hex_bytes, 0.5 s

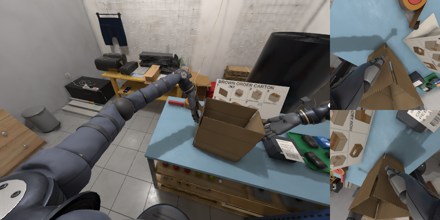R 418 382 349, -92 10 39, 4 99 -15, 26, tips 55 104 75, 26 141 101, 5 148 108, -18 145 97, -40 122 85. L 233 384 431, 89 18 -42, 22 -98 4, 28, tips 55 -104 74, 26 -142 99, 4 -150 105, -17 -141 102, -40 -122 86. Base. Head 17 43. Camera 1399, 0 68 73, 100 0 0

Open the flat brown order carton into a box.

6FB6C76357D6855718B758008008007FD7F78097ED86F79480080080080080080075F9205BD7A17BD8F9B4C80080080080D7ED7E77FF7827987E27BC7BC800800800800800800800800
